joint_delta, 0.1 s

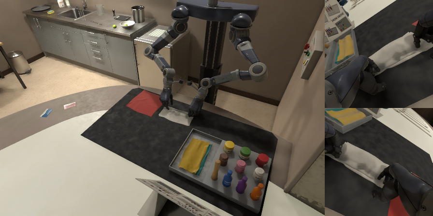R joints 53 46 -106 97 22 -60 64, 452 -91 18, -12 18 -98, 99 1 -12, 23, tips 15 21 124, 15 73 125, 6 44 74, -10 40 66, -21 39 59. L joints 38 67 -121 97 28 -52 93, 447 76 18, -13 -17 -98, -99 1 13, 23, tips 15 -20 124, 15 -73 125, 7 -43 74, -10 -40 66, -22 -39 59. Torso joints 790. Base. Camera 1401 453 989, -62 -40 -67, -51 86 -4

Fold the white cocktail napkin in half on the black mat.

R501499498502502496500499t500500500i500498500m500500500r500500500l501500499 L500499498500502499499499t500500499i500501500m500500500r500500500l500500500 B500500500
